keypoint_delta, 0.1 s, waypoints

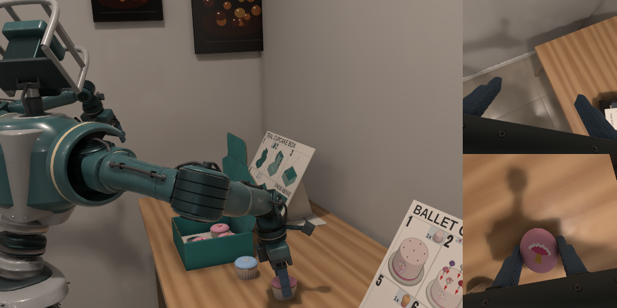R 97 527 922, 17 99 1, 11 -1 -99, 49. L -468 260 1551, 16 88 45, 95 -1 -33, 110. Base. Camera 557, -1 21 98, 100 5 0

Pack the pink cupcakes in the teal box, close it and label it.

R498476501502500497501500506 L500500500 B500500500
